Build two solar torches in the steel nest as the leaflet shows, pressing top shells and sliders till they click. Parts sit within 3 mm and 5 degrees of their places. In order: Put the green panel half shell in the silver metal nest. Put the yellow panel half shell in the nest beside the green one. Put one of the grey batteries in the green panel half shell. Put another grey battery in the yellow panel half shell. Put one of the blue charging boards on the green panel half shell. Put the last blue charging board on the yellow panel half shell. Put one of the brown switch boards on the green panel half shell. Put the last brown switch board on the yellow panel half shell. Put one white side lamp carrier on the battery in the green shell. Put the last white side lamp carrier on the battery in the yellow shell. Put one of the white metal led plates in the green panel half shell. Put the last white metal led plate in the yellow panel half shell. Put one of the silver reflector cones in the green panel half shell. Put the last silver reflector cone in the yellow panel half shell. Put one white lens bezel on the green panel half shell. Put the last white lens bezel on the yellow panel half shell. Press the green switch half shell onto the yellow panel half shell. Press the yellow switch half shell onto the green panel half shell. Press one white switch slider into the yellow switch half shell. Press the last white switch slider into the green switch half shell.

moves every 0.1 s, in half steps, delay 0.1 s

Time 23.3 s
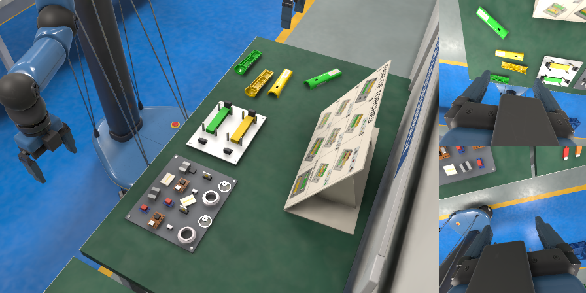C549 R397684400500600500451500413094e391636479 L552665527500600500451500413094e492621578

hold
B502499499
B506496498
B512492497
L502502496 B518489495
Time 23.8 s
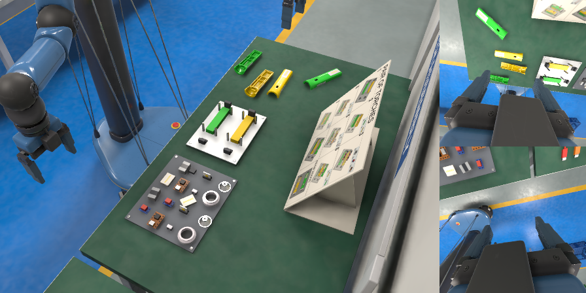C549 R397683398500600500450500413094e392636478 L552665525500600500450500413094e493621577

B523486493
R503504495 B527483492
B530482491
B531481491
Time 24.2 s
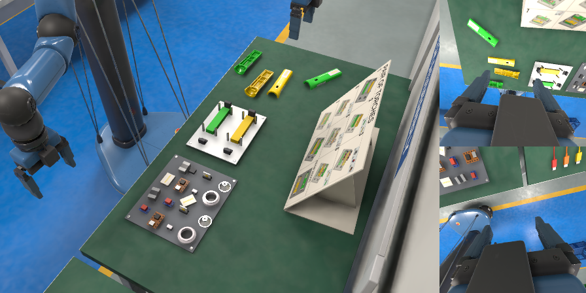C549 R399684385500600500448500414094e396636464 L558665508500600500448500415094e500621560

B530481491
B528482491
B526484491
B523486493
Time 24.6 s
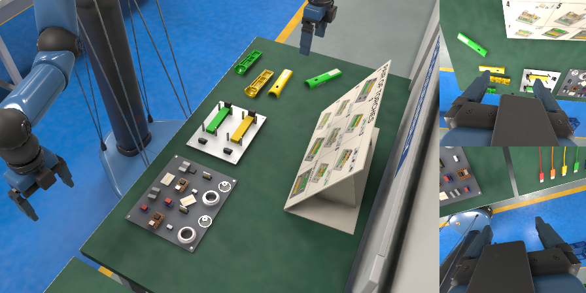C549 R401684373500600500446500416094e399636454 L563665491500600500446500416094e505621548

B519488495
B514491496
B508495497
hold
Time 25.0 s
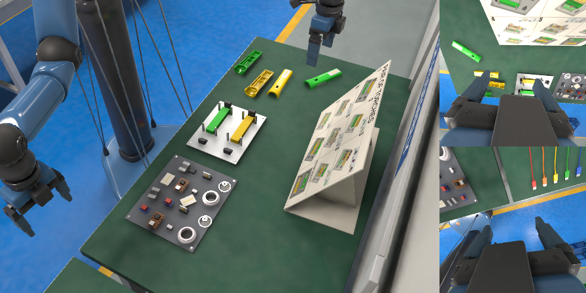C549 R402684364500600500445500417094e402636445 L566665480500600500445500417094e509621537

hold
hold
R499504502e500506500 L499504502e500506500
R501520498e500520500 L501520498e500520500
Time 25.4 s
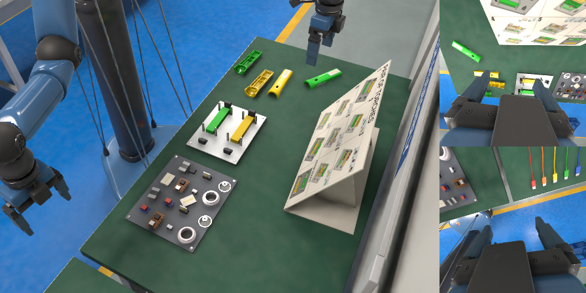C549 R401684365500600500445500417094e402636444 L565665481500600500445500417094e509621536

R502538496e500534500 L502536496e500534500
R501548498e500540500 L501548498e500542500
R500552500e499542502 L500552500e499542502
R499544502e500540500 L499544502e500540500
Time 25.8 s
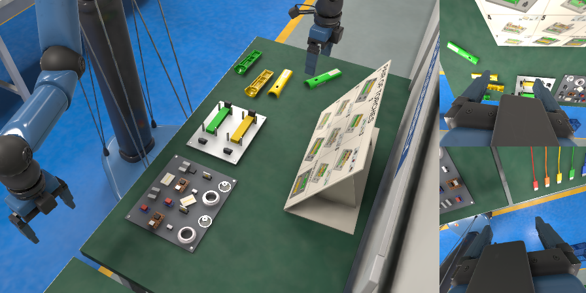C549 R401693365500600500445500417094e402643444 L565674481500600500445500417094e509628536

R498534504e500540500 L499536502e500540500
R499534502e500540500 L499534502e500540500
R500540500e500540500 L500540500e500540500
R500540500e500540500 L501540498e500540500
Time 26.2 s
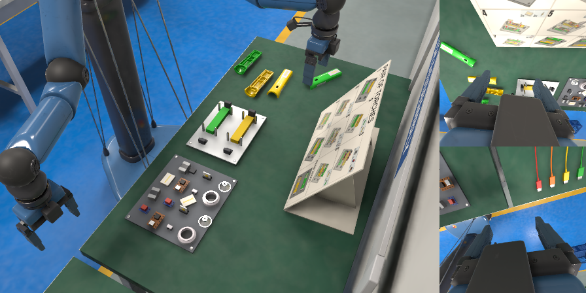C549 R401703365500600500445500417094e402654444 L565684481500600500445500417094e509639536

R500536500e500540500 L500536500e501540498
R500526500e501538498 L500524500e501538498
R500510500e501522498 L499510502e501522498
hold
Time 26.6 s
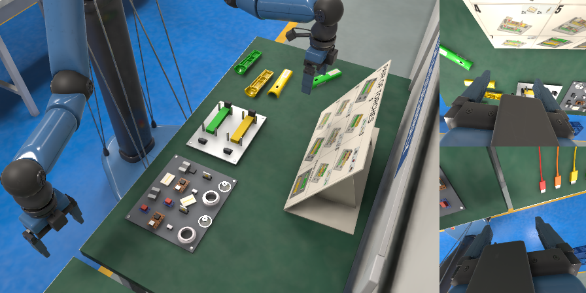C549 R401709365500600500445500417094e402661444 L565690481500600500445500417094e509647536

hold
R499502502
L500502500
L499504502500502500460
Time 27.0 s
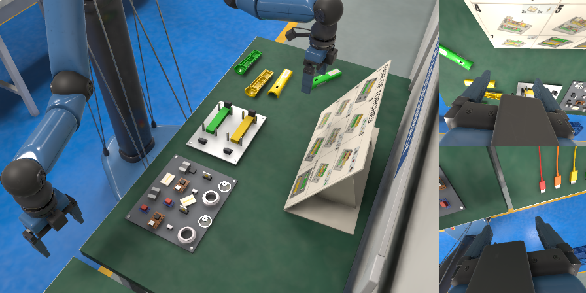C549 R401709365500600500445500417094e402661444 L565690481500600500445500417094e509646536

L498514521500510500460
L496528545500520500460
L494540566499530502460
L489548581499538502500
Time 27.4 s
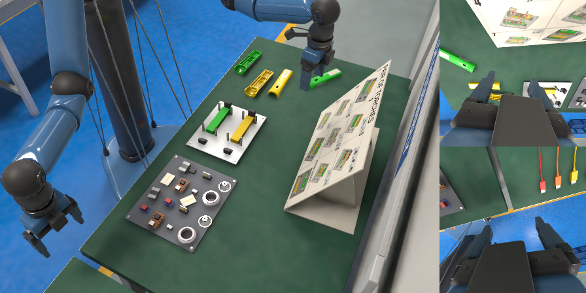C549 R401709365500600500445500417094e402661444 L565696490500600500433500426061e507653542

L484550588497542501500
L481550589497542501500
L477546589500542500500
L470542588500544500500
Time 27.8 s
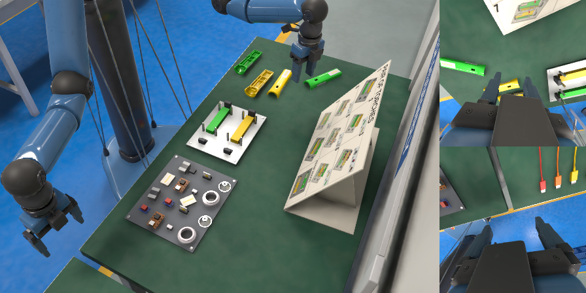C549 R401709365500600500445500417094e402661444 L560707509499600498413498451050e498664557

L462538586499544502500
L458534586497544501500
L454530584498544499500
L448526584498544499500
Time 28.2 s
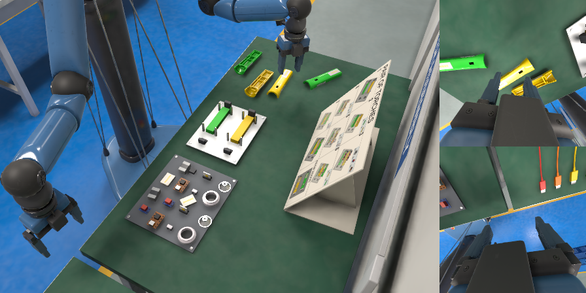C549 R401709365500600500445500417094e402661444 L553714526498600497402498479050e489670567

L443520581498546499500
L437516578498546499500
L434510577498546499500
L429506572498548499500
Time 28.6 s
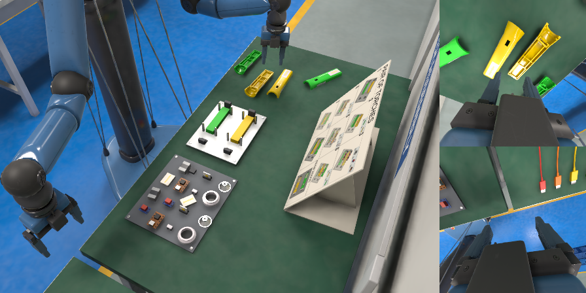C549 R401709365500600500445500417094e402661444 L538718546498600496402499518050e467675581

L427500567498546499500
L430498561498544499500
L444508546500534500500
L464518527500522500500
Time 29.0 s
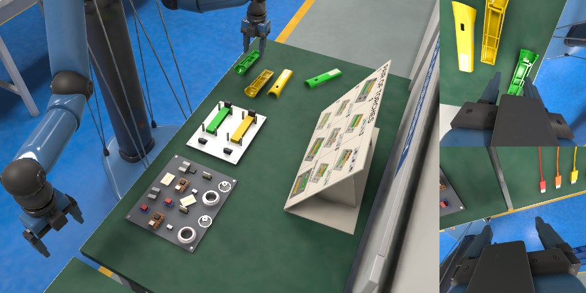C549 R401709365500600500445500417094e402661444 L524718559498600495411500546050e453675586

L483514512500512500500
hold
hold
L502500501
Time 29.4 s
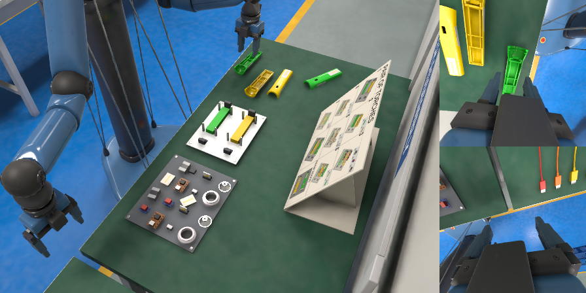C549 R401709365500600500445500417094e402661444 L521720561497600495415500553050e447674588

L501502503
L503518508
L505538512500502500500
L505542509
